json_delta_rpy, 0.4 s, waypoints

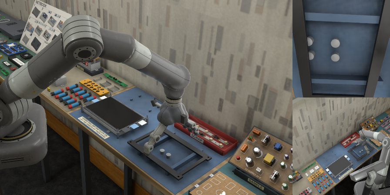R 614 -38 61, 0 0 -100, 89 47 0, 152, tips 0 -118 156, 30 120 159, 0 118 161, -30 118 160. Base. Camera 222 -1080 899, 23 83 -50, 97 -25 3

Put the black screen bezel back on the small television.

{"arm": {"position": {"x": -0.6, "y": 1.2, "z": -25.1}, "thumb": {"thumb_x": 0.0, "thumb_y": 2.0, "thumb_z": 2.5}, "index": {"index_x": 0.0, "index_y": -3.1, "index_z": 1.8}, "middle": {"middle_x": 0.0, "middle_y": -3.1, "middle_z": 1.9}, "ring": {"ring_x": 0.0, "ring_y": -1.9, "ring_z": 1.0}}, "base": {"forward": 0.1, "left": 0.0, "turn_left": 0.0}}
